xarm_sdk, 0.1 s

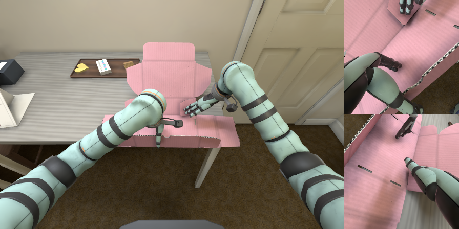R 522 -135 848, -10 -24 -97, 35 90 -26, 24, tips 47 87 62, 22 118 84, 5 129 85. L 443 45 832, -35 0 -94, -94 0 35, 81, tips 13 6 102, 17 -88 104, 4 -90 105. Base. Head 0 43. Camera 154 -1 1334, 61 0 -79, 0 -100 0
right.set_servo_cartesian([521.8, -135.3, 847.9, -164.8, -0.3, 158.7])
right.set_gripper_position(252)
right.move_thumb(47.1, 87.3, 62.3)
right.move_index(22.2, 118.1, 84.5)
right.move_middle(4.7, 129.5, 85.1)
left.set_servo_cartesian([443.2, 44.7, 832.1, 159.6, 0.2, -90.0])
left.set_gripper_position(850)
left.move_thumb(13.1, 6.3, 102.1)
left.move_index(17.5, -88.4, 104.5)
left.move_middle(3.5, -89.7, 105.2)
base.move(0.0, 0.0, 0.0)
head.move(-0.1, 43.1)

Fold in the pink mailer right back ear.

right.set_servo_cartesian([518.1, -147.6, 851.2, -165.0, 0.1, 160.7])
right.set_gripper_position(246)
right.move_thumb(47.2, 87.4, 62.3)
right.move_index(22.2, 117.1, 84.5)
right.move_middle(4.6, 129.7, 84.8)
left.set_servo_cartesian([441.3, 44.9, 826.6, 158.0, 0.1, -90.0])
left.move_thumb(14.1, 6.3, 103.1)
left.move_index(17.9, -89.6, 104.1)
left.move_middle(3.4, -88.9, 106.6)
base.move(0.1, 0.1, 0.0)
